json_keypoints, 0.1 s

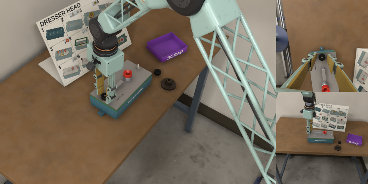R 833 -192 106, 0 0 -100, 98 -22 0, 48. Camera 202 599 1249, 35 -57 -74, -81 -58 7
{"arm": {"points": [833.3, -191.5, 225.6, 800.0, -184.1, 105.6, 866.1, -199.1, 105.5]}}

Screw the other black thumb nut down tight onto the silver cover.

{"arm": {"points": [833.2, -191.4, 235.6, 800.0, -184.0, 115.6, 866.1, -199.1, 115.5]}}
